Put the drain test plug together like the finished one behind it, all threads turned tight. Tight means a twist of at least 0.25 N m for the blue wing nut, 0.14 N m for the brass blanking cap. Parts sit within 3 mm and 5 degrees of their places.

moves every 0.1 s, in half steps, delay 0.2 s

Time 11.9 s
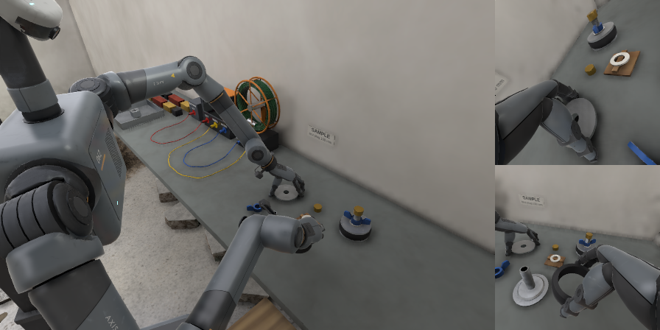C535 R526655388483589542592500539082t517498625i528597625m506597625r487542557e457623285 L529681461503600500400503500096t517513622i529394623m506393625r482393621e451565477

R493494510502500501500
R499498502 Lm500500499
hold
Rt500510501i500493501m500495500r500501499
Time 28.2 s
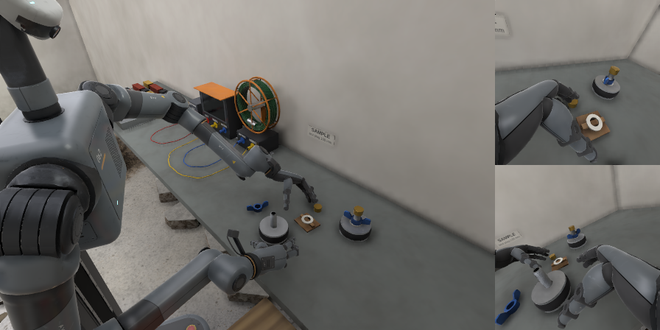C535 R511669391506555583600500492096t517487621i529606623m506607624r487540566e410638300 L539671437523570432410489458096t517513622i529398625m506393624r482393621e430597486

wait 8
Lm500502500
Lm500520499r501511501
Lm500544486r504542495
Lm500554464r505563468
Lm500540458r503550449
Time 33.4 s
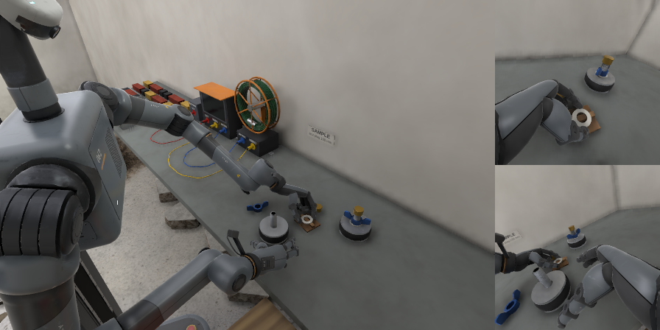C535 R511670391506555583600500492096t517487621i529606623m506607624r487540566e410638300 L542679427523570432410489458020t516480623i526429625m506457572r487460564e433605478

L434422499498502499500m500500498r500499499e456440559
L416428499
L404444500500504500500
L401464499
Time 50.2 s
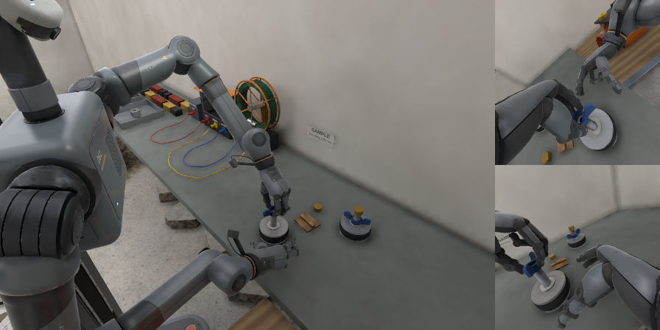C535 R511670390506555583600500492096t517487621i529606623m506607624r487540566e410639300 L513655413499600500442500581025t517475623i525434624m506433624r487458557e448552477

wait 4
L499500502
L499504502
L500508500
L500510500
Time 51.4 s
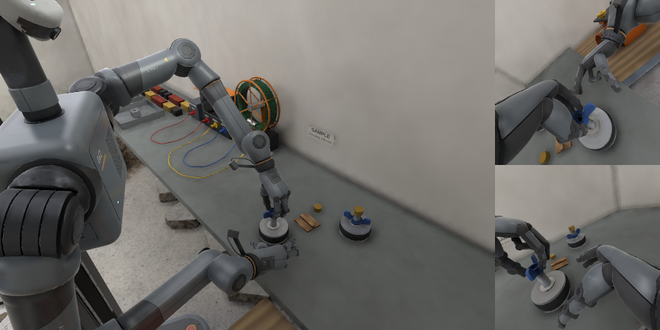C535 R511670390506555583600500492096t517487621i529606623m506607624r487540566e410639300 L513658413499600500442500581025t517475623i525434624m506433625r487458557e449554478

L500498500
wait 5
R501508516 L500522500
R502516532 L500544500
R504522546 L499546502
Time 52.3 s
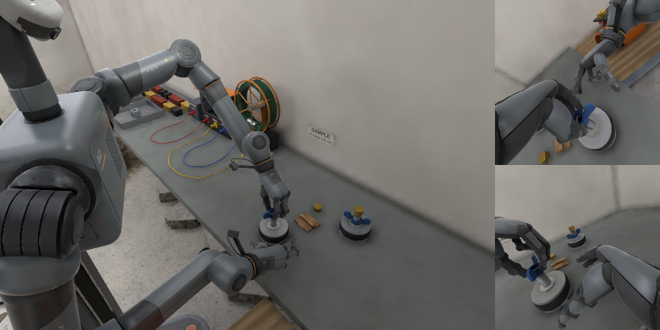C535 R511670390506555583600500492096t517487621i529606623m506607624r487540566e410639300 L513658413499600500442500581025t517475623i525434624m506433625r487458557e449554478

R505524554 L500532500
R504524555 L500516500
R503518553
R501512543
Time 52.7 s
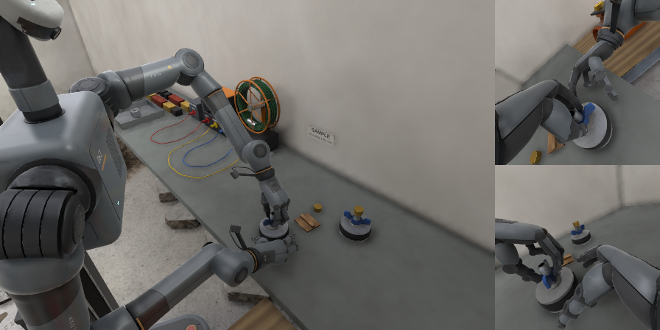C535 R512674400506555583600500493096t517487621i529606623m506607624r487540566e412641309 L513667413499600500442500581025t517475623i525434624m506433625r487458557e450561477

R502508532 L500500500
R500504518
hold
hold
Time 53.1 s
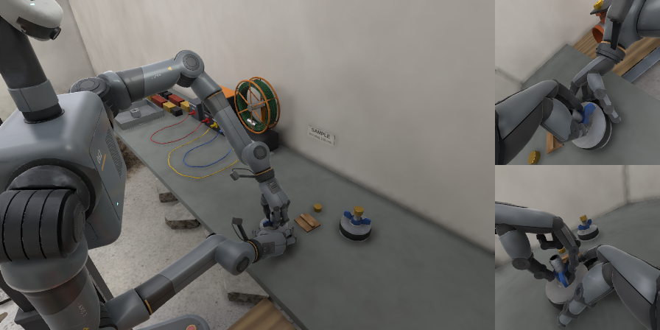C535 R513677409506555583600500493096t517487621i529606623m506607624r487540566e413642319 L513667413499600500442500581025t517475623i525434624m506433624r487458557e450562478

hold
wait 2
R500500500
Rt500508502i499490501m500494500 L500500500496500498500t501491498i500505499m500505498
R503502499 L500498500492500494500t500499500i500501500m500501500
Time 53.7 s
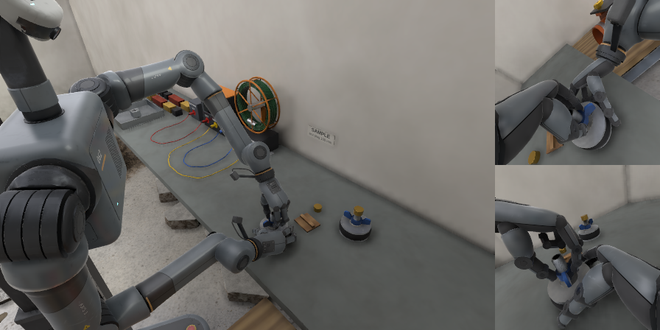C535 R512677410506555583600500493096t517487621i529606623m506607624r487540566e412642320 L513667413499600500442500581025t517475623i525434624m506433624r487458557e450562478

R503504499t500507502i499492501m500494500 L500494500486500489500t500501500i500499500m500499500
Rt500501501i500496501m500499500 L501488503477500482500t500501500i500498500m500498500
Rt500511504i499491502m500495501r500500499 L506482505470500479500t500501500i500497500m500497500
Rt500523504i499485502m500489501r500500497 L515480505469500476500t500501500i500497500m500497500
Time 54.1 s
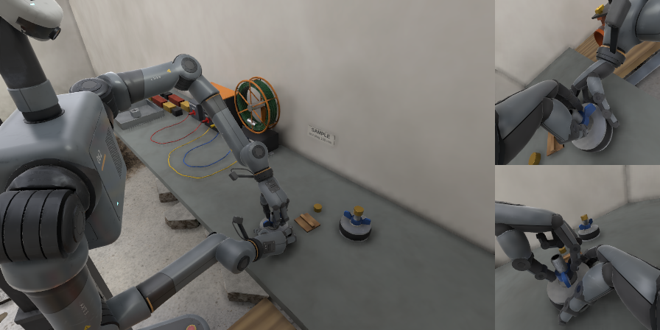C535 R513678410506555583600500493094t517490622i528600624m506602624r487540566e413642320 L513667413504600494442507581028t517478624i525433625m506433625r487458557e445567482

Rt500533503i499480502m500483500 L528480502471500477500t500505500i501492500m500492500r500501503
Rt501532503r500500497 L538484499476500482500t500512499i501487500m500487500r500502506
Ri498480502m500482500r500500497 L546488487482498487500t500518499i502483500m500483500r500502506
Rt501531502r500500497 L551490472t500517500i502482500m500483500r500501506
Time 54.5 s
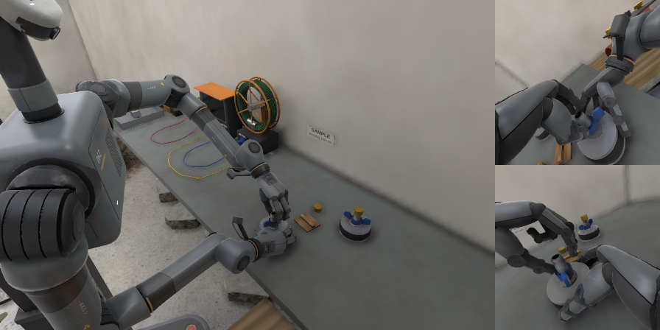C535 R513678410506555583600500492089t516494624i528599624m506601624r487540564e413642320 L516662414519594473446533577036t517481624i526429625m506428625r487458557e431586490

Rm500483500r500500497 L546494456t500517500i502484500m500483500r500500504
L535496441t500516498i501487500m500483500
Rt502532503r500501497 L511500436t501514496i501490499m500486499
L482500440r500500501
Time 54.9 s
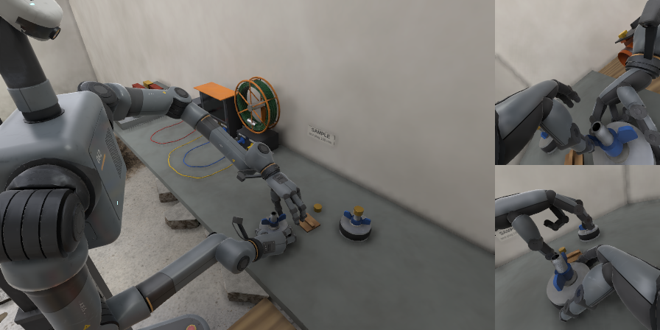C535 R513678410507555583600500492089t516494624i528598624m506600625r487540560e413642320 L526660409525591466447542574082t517505623i528406625m506407625r487460565e435593485

L458500453t502503498i500495499m500497500
Rm500484500r500501499 L441500474t502500500
L437500501t503497501
L444500529t503496502
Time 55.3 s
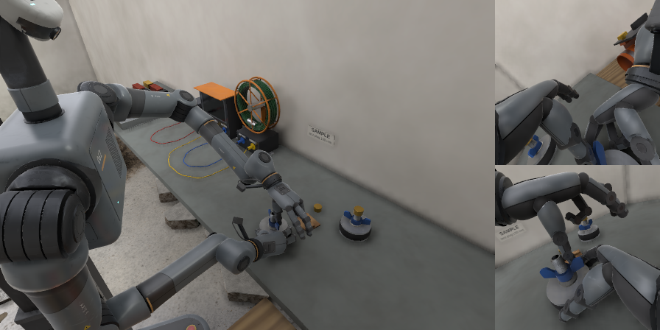C535 R513678410507555583600500492089t516493624i528597625m506599625r487541558e413642320 L524660396525591466447542574096t515519619i529396624m506393624r487460566e437594482

L463500549t503495502
L487502560t502495502
L513502560t501496501
L538502550t499498501
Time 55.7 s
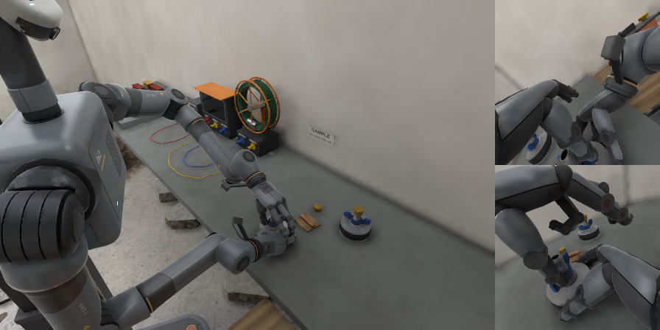C535 R513678410507555583600500492089t516493624i528597625m506600625r487542557e413642320 L513660401525591466447542574096t518513621i529394623m506393625r487460567e428594489

L554502531t498500500
L563502504t497501499
L559502480t496501499
L544500455t496499499
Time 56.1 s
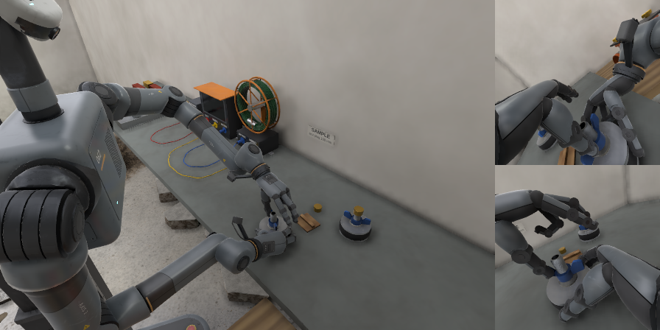C535 R513678410507555583600500492089t516493624i528598625m506600625r487542557e413642320 L519660411525591466447542573096t521509623i529394623m506393625r487460567e428593489

L520500441t497498500
L492498438t499496501
L467498449
L448500466
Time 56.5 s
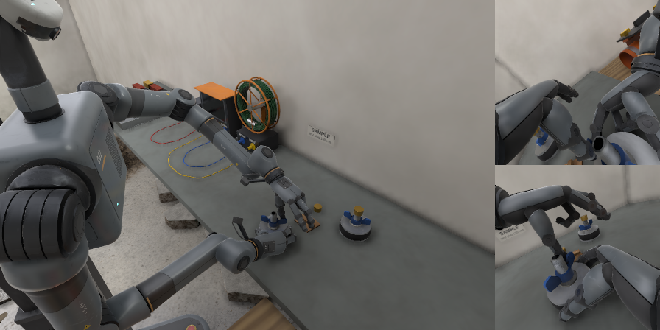C535 R513678410507555583600500492089t516493624i528597625m506600625r487542557e413642320 L528660403524591466447542574096t516511621i529394623m506393625r487460567e438594482

L440500491
L441502516t502499500
L454502540t503501500
Rt503532503r500501499 L475502557
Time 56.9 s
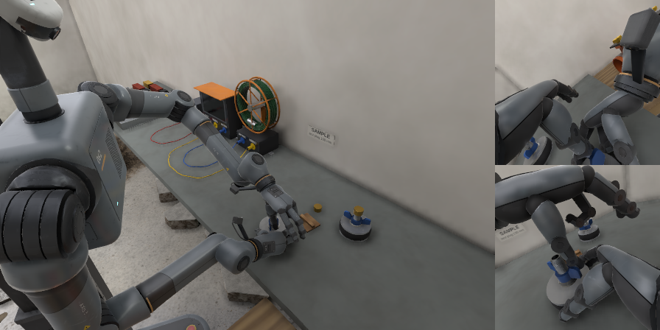C535 R513678410507555583600500492089t516493624i528597625m506600625r487542557e413642320 L519660396525591466447542574096t515507622i529394623m506393625r487460567e434595484

L502502561
L529502556t501502499
L550502540
L562502514
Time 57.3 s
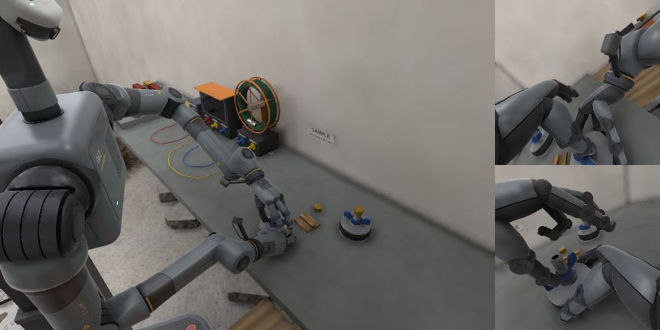C535 R513678410507555583600500492089t517493624i528598625m506600625r486543556e413642320 L513660406525591466447542574096t518506623i529394623m506393625r487460567e426594490

L561502489t497501500
L550500464
L531500446t497498501
L504500437
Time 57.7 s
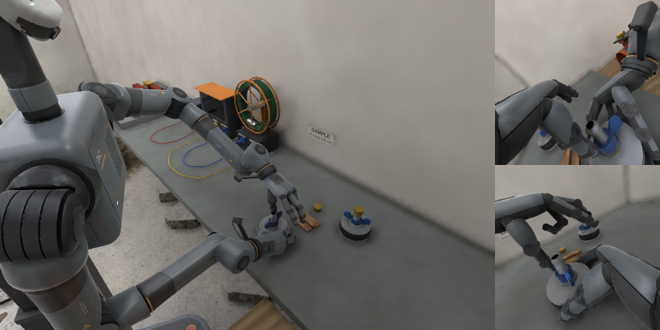C535 R513678410507555583600499492089t517493624i528598625m506600625r486543556e413642320 L524661410525591466447542573096t520510622i529394623m506393625r487460567e433593486

L477500442
L455498456
L442500481t501498500
L438502508
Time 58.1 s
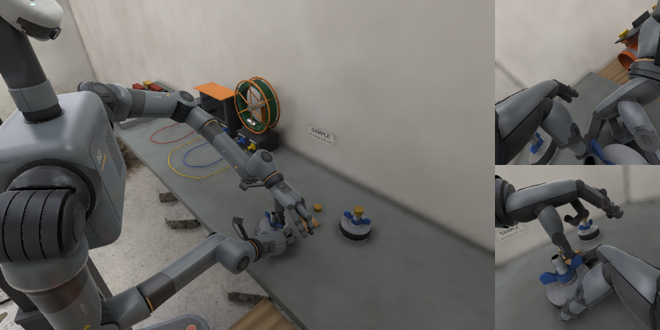C535 R513678410507555583600499492089t517493624i528597625m506599625r486543556e412642320 L526661398525591466447542574096t516510622i529394623m506393625r487460567e438595481

L449502533t502500500
L467502551t502502500
L491502560
L518502560t501502499
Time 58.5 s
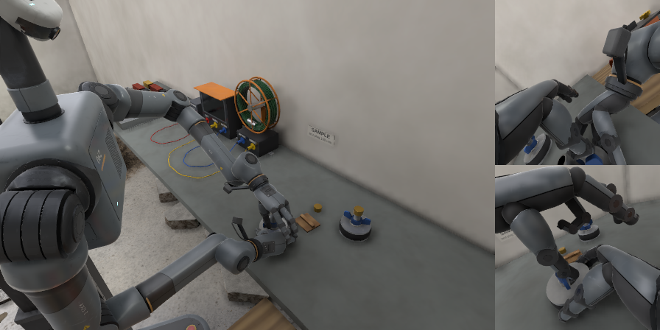C535 R513678410507555583600499492089t517493624i528597625m506599625r486543556e412642320 L514661398525591466447542574096t516506622i529394623m506393625r487460567e430595487

Rt502531503i499481501m499484500 L542502547
L559502524
L563502499
L557500474t497501500
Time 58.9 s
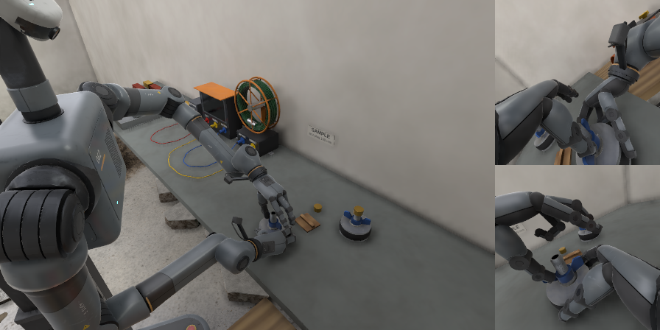C535 R513678410507555583600499492089t517493624i528597625m506599625r486543556e413642320 L517661410525591466447542574096t520506622i529394623m506393625r487460567e427593490

L540498450
L514500438t498498501
L488500438t499497501
L462500450
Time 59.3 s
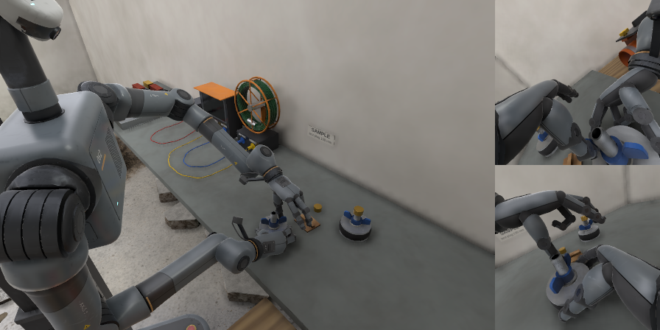C535 R513678410507555583600499492089t517493624i528597624m506599625r486543556e413642320 L528661406525591466447542574096t518511621i529394623m506393625r487460567e436594483

L445500471
L439500497t502499500
L445500522
L459502544t502501500
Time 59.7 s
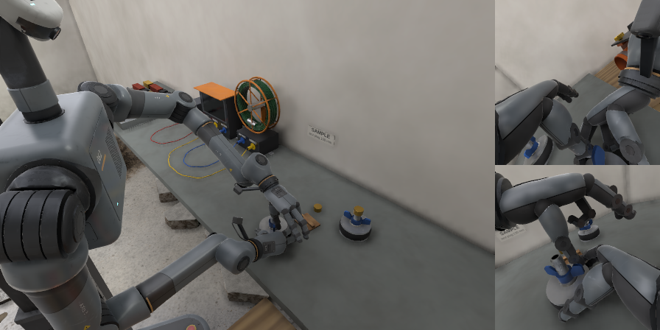C535 R513678410507555583600499492089t517493624i528597624m506599625r486543556e412642320 L521661395525591466447542574096t515508622i529394623m506393625r487460567e436595483

L476504546t502502500
L490502526t502502500
hold
hold
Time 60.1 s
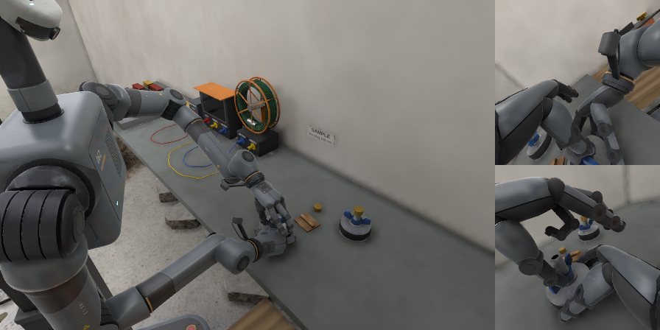C535 R513678410507555583600499492089t517493624i528597624m506599625r486543556e413642320 L512661403525591466447542574096t518506623i529394623m506393625r487460567e427595489

hold
hold
hold
Lt499502499
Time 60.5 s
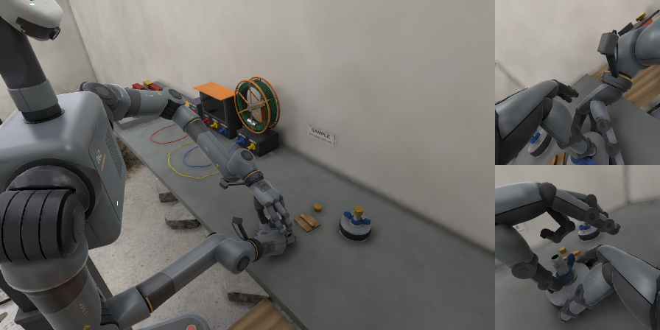C535 R513678410507555583600499492089t517493624i528597624m506599625r486543556e413642320 L512661403525591466447542574096t519507623i529394623m506393625r487460567e426595489

Lt499501499
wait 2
L504502520t499501500
Rt501530503i499481501m499484500 L509502536
L523502540
L534502532t498501500
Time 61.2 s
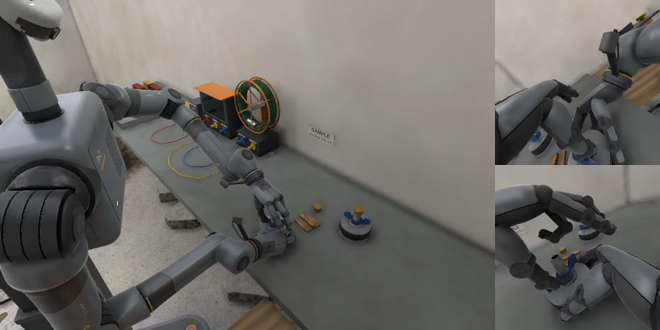C535 R513678410507555583600499492089t517493624i528597624m506599625r486543556e413642320 L512661406525591466447542574096t518507622i529394623m506393625r487460567e426594490

L542500518
L545500504
L544500492
L541500480
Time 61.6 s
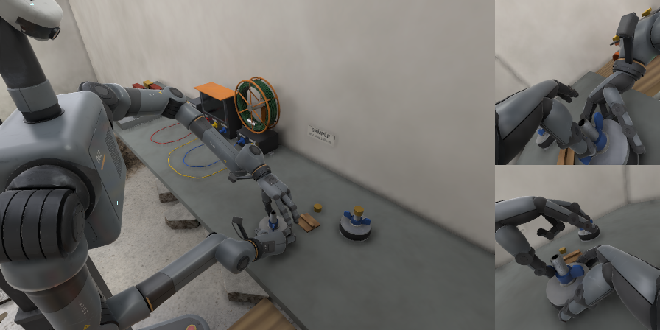C535 R513678410507555583600499492089t517493624i528597624m506599625r486543556e413642320 L520662411525591466447542574096t519508622i529394623m506393625r487460567e428593489

L532500471t498498500
L521500466
L511500463
L506500461t498495501
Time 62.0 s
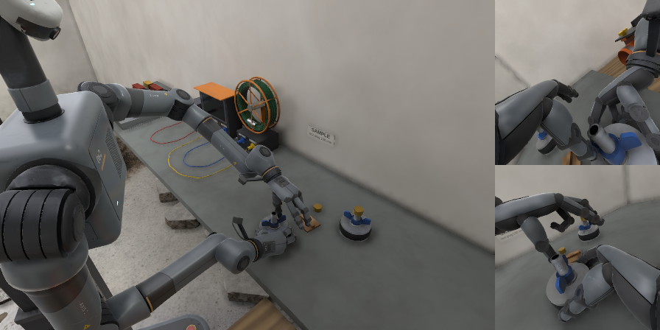C535 R513678410507555583600499492089t517493624i528597624m506599625r486543556e413642320 L527662407524591466447541574096t518512621i529394623m506393625r487460567e435594484

L500500464
L497500465t501492502
L498502472t503491503
Lt505491503
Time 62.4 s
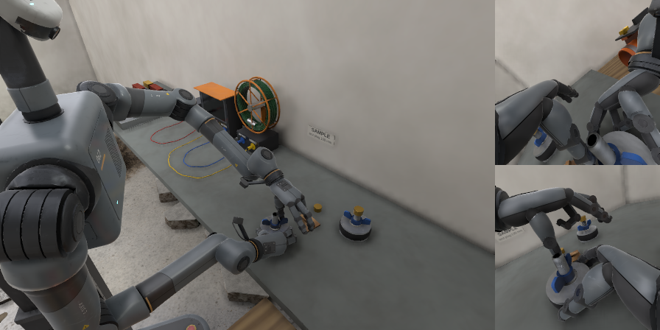C535 R513677409507555583600500491089t518493624i528598624m506600625r486543556e412642320 L528661403525592468446540574096t512517619i529394623m506393625r487460567e438593482

Lt507490503
Rt499529503i499480502m499483500 Lt508490503
Lt509489504
Lt509490503
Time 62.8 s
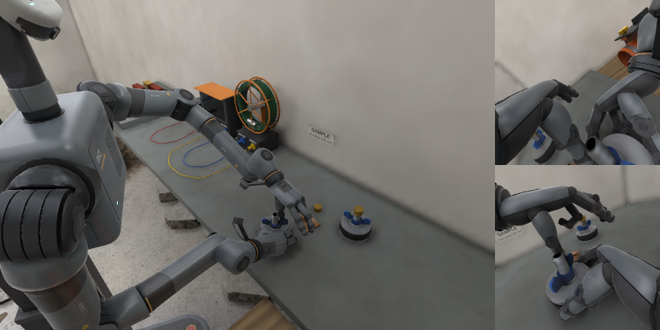C535 R513677409508555583600500491089t518493624i528598624m506600625r486543556e412642320 L528661402525592468447540574096t512517619i529394623m506393625r487460567e439593482

Rt498528503i499480502m499483500 Lt509490503
Ri499480502m499483500
Ri499480502m499483500 L500500491t505487505i499509502m500505500
Ri499480502m499483500 L506496505t503488504i499515501m500511500
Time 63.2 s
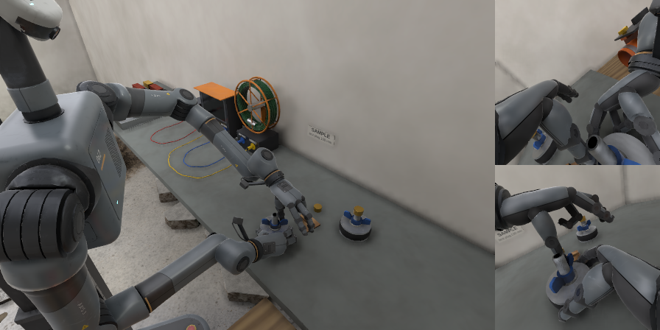C535 R513677409508555583600500491089t517493624i528598624m506600625r486543556e412642320 L528661402525592468447540575096t514517620i529394623m506393625r487460567e439593482

Ri499480501m499483500 L509478513i499514501m500511500
Rt501529503i499481501m499483500 L506446510t502495502i499510499m500511499
Ri499481501m499484500 L506430512499494502500i499511500m500512500
Rt502529503i500482501m499484500 L513440528504482506500i499512500m500512500
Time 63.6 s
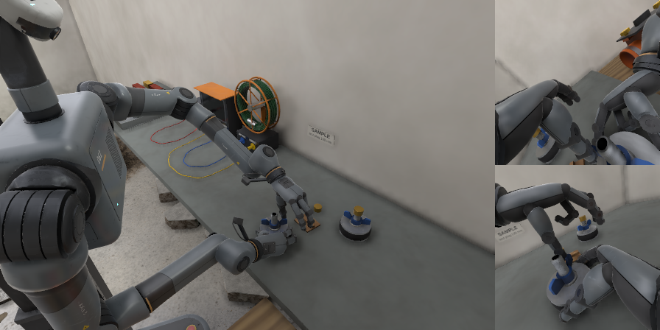C535 R513677409507555583600500491089t515493623i528597625m506599625r486543556e412642320 L529658404525591467447541574089t516512622i528409625m506404625r487460567e438592482

Ri499482501m499484500 L525470550508468511500t500501500i499511500m500512500
L538512569514454513500i500505500m500511500
L545544582515446516500i500503500m500505500
L549556588515442520500t500499500i500501500m500499500
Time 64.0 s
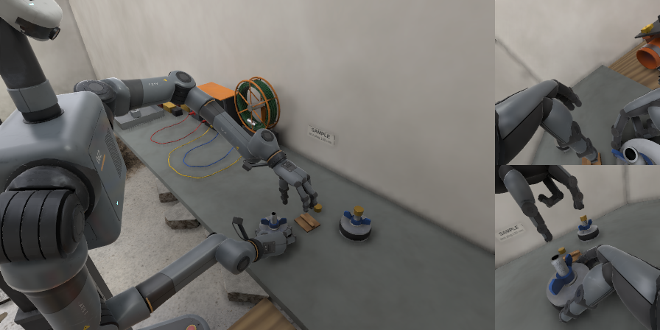C535 R513677409507555583600500492089t515492623i528596624m506599625r486543556e413642320 L533648412525594475433535566076t517513622i526423625m506419624r487460567e439579486

L549556588514442522500t500492502i500504499m500502499r500500499
L550554589511442523500t500499500i500501500m500502500r500500501e556456449
L549554588509444522500t499496501m500503500r500500501e562464437
Rt503530503i499482501m499485499 L548548585507448521500t499492501
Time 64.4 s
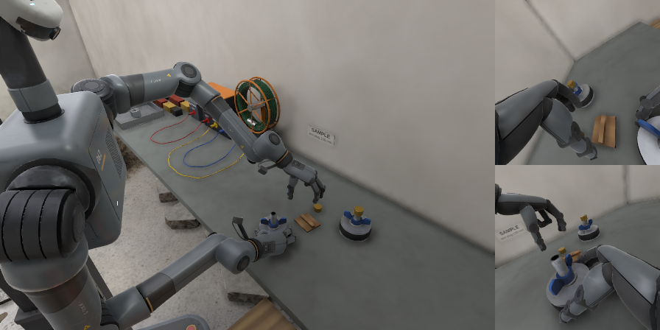C535 R513677410507555583600500492089t515492623i528596625m506599625r486543556e413642320 L543660431516598493407518533068t517509623i526426624m506423624r487460566e445572482

Ri499482501m499485499 L540542573505456518500t500486501
Ri499482501m499485500 L532528553503466512500t500487500e540498440
Ri499483501m499485500 L517518533503478508500t500490500r500500499e524502460
Ri499483501m499486500 L506508514t500489500e511502481
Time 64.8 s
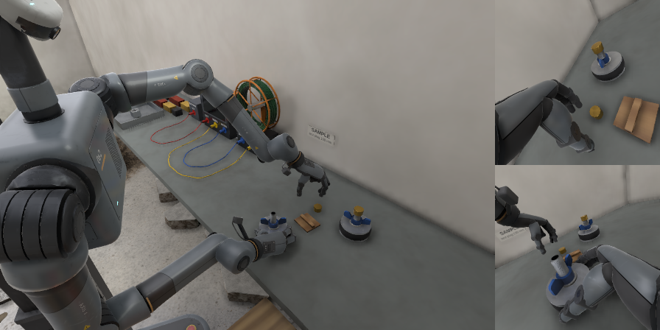C535 R513678410507555583600500492089t516492623i528596625m506598625r486543556e413642320 L552670448503600499400503499057t517498624i526425625m506425624r487460567e458566467

Ri499483501m499485500 Lt500488500e505502494
Rt503530503i499482501m499485500 L501502498500500500500t500492499i500504499m500504499r500500499
Ri499482501m499485500 L501502498t500499500i500499500m500500501r500500501
Ri499483501m499485500 Lt500498500i500499500m500499500r500500501
